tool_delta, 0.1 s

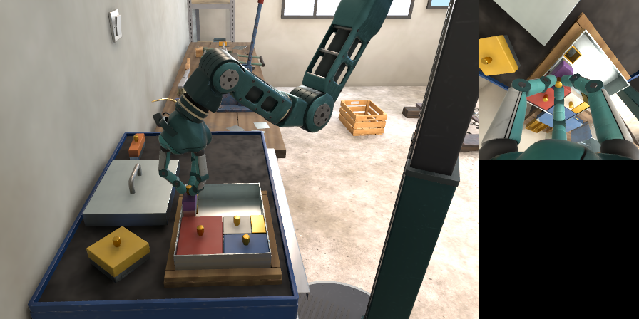R -101 414 616, 0 100 -4, 97 1 24, 9, tips 0 -14 152, 11 6 152, -10 6 152. Base. Camera 1485, 0 49 87, 100 0 0

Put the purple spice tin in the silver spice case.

R500500503500500500491t500507496i494495497m508493495 B500500500
